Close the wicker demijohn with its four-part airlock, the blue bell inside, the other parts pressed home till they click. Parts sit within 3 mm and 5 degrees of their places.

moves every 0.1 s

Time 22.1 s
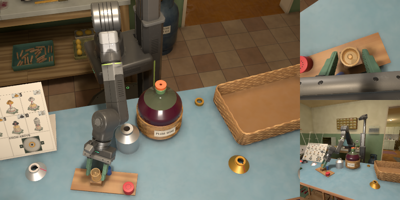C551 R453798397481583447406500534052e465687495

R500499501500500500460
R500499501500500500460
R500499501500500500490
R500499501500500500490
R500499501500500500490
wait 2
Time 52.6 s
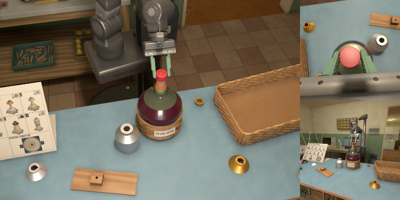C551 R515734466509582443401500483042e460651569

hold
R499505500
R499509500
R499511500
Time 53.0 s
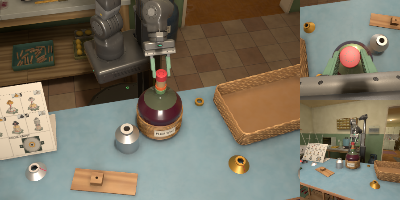C551 R515734466510581442401500483042e460651568

R499511500
hold
R499512500
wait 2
R499505500
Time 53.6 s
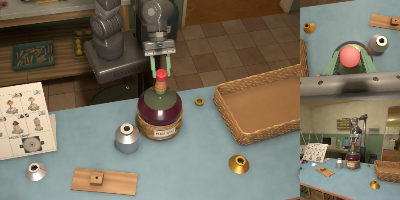C551 R515734466510581442401500483042e460651568

R499500500
R499499500
hold
hold
R499499500501500500517
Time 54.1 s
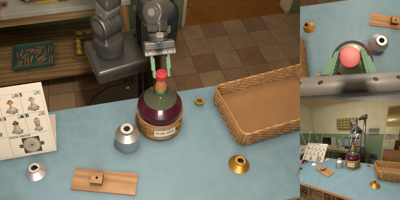C551 R515734466509582443401500483042e460651569

R499500500
hold
hold
hold
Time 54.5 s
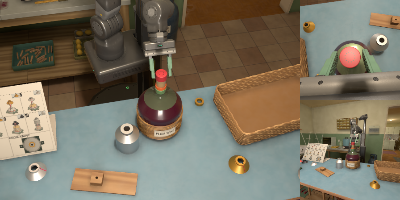C551 R515734466510582443401500483060e460651568

hold
hold
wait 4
R498500502
hold
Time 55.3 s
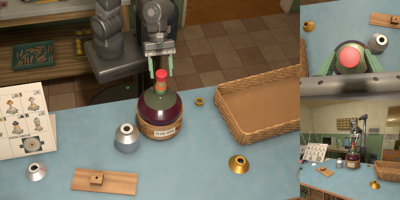C551 R515734466509582444401500483059e460651568

R499499501
hold
R499498501
R498494504
R497487508499500500511
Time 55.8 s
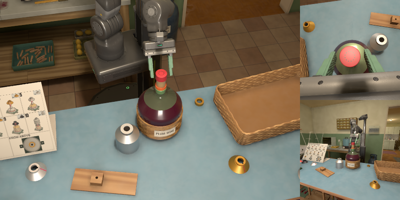C551 R514733467509582444401500483059e459651569

R497478513
R496471516500499500527
R496468518
R496467519500500500531
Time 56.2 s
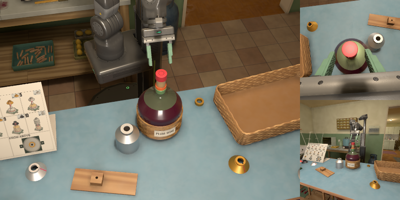C551 R513724472510582443402500483062e452650576

R496471517
R496477513
R497484509
R498489506
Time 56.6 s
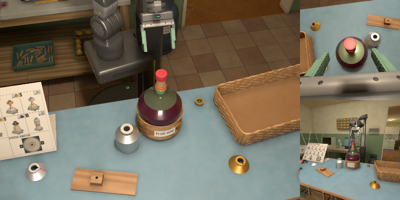C551 R512712479510582443401500483090e446651581

R499494503
hold
hold
hold
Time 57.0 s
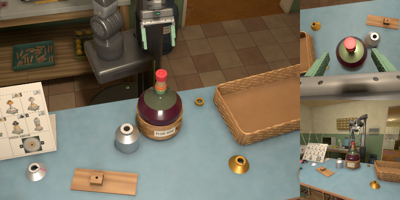C551 R512710480510582443401500483090e446651581

hold
hold
hold
hold
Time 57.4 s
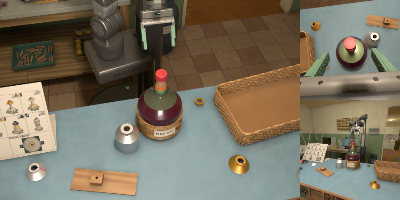C551 R512710480510582443401500483090e446651581

hold
hold
hold
hold
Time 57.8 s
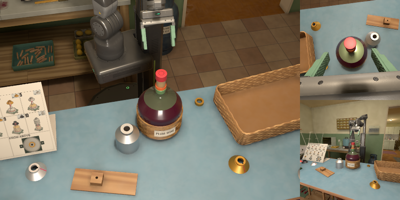C551 R512710480510582443401500483090e446651581

done
